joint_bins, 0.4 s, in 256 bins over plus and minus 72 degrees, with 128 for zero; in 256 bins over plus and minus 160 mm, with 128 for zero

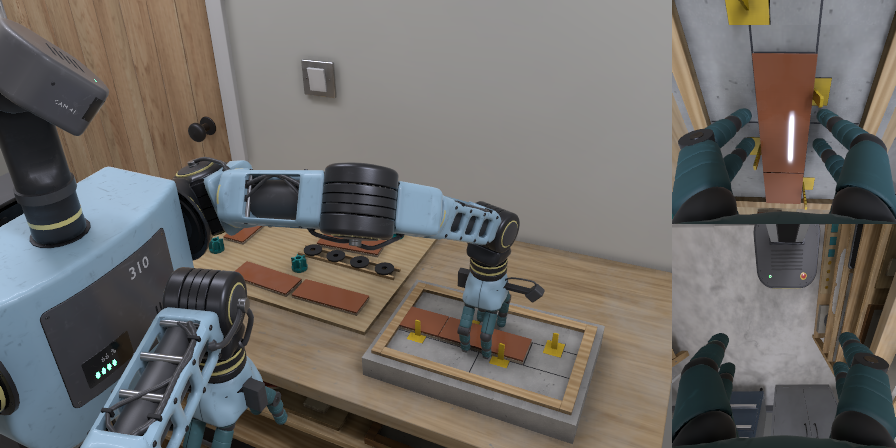R joints 91 23 -80 128 98 -98 15, 284 -21 211, 0 0 -100, 0 100 0, 112, tips 19 -66 131, 19 66 131, -19 66 131, -19 -66 131. L joints 106 -10 125 93 -108 -57 16, 438 464 62, -1 2 -100, -1 -100 -2, 67, tips 19 42 131, 19 -42 131, -19 -42 131, -19 42 131. Torso joints 748. Base. Camera 676 -406 832, -44 73 -52, 88 47 -7

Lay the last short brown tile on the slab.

128 128 128 128 128 128 128 255 128 128 128 128 128 128 128 128 128 128 128 128 136 130 124 136 124 125 121 159 128 128 128 128 128 128 128 128 128 128 128 128 128 128 128 128
